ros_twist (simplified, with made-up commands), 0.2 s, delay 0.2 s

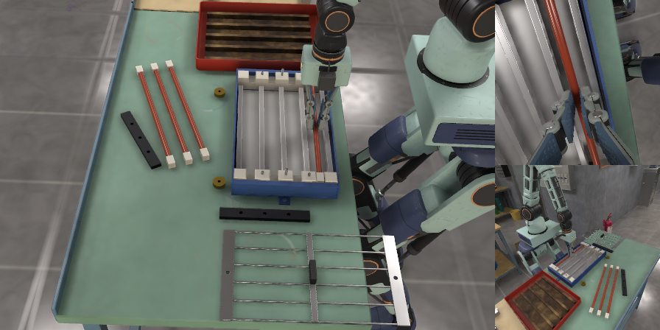R 307 52 45, 0 0 -100, -100 -1 0, 10. Base. Camera 476 982 941, -2 -66 -75, -100 -2 4

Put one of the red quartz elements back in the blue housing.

twist: {linear: {x: 0.000, y: 0.000, z: 0.000}, angular: {x: 0.00, y: 0.00, z: 0.00}}
gripper: {position: 0.022}
cmd_vel: {linear: {x: 0.000, y: 0.000}, angular: {z: 0.00}}
